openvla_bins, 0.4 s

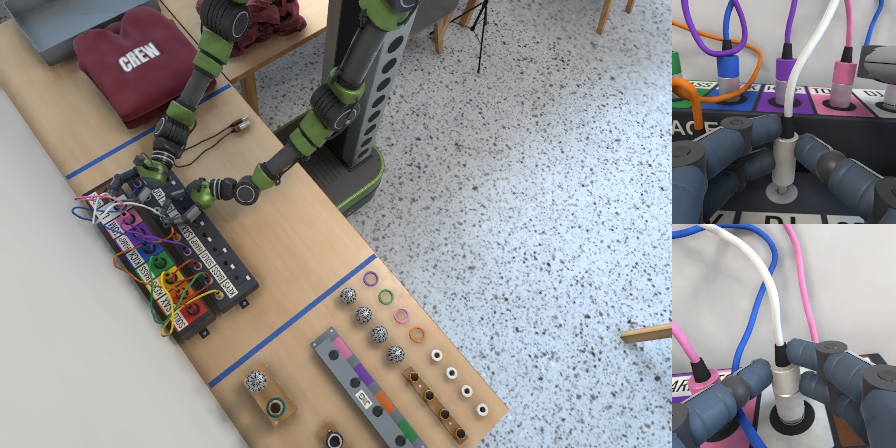R -587 -68 1190, -77 61 -17, -63 -74 24, 10, tips 0 -15 144, 12 9 146, -12 15 146. L -468 -18 1228, -77 58 -26, -63 -73 26, 7, tips 0 14 145, 12 -9 146, -12 -11 145. Base. Camera 2020, 9 -35 -93

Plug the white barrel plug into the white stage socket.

128 129 132 128 128 128 0 128 128 128 128 128 128 128 128 128 127 131 136 128 128 128 0 128 128 128 128 128 128 128 128 128 128 128 128
